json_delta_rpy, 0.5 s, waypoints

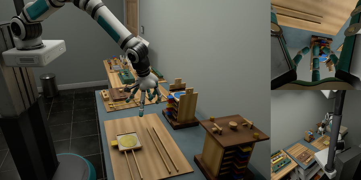R 717 -223 207, 27 15 -95, 38 89 25, 92, tips 0 -124 123, 114 -37 127, 17 23 147, 6 -7 130, -27 -9 146. Base. Camera 668 -1022 647, -3 90 -44, 100 3 -1

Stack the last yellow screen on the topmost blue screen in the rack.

{"arm": {"position": {"x": -134.6, "y": -88.6, "z": -111.3}, "rotation": {"roll": -3.3, "pitch": 5.4, "yaw": -10.6}, "thumb": {"thumb_x": 0.0, "thumb_y": 0.3, "thumb_z": 0.5}, "index": {"index_x": 3.3, "index_y": -1.5, "index_z": -4.4}, "middle": {"middle_x": -0.2, "middle_y": 0.0, "middle_z": 0.0}, "ring": {"ring_x": -0.8, "ring_y": 0.1, "ring_z": 0.6}, "little": {"little_x": 0.1, "little_y": 0.1, "little_z": 0.0}}}
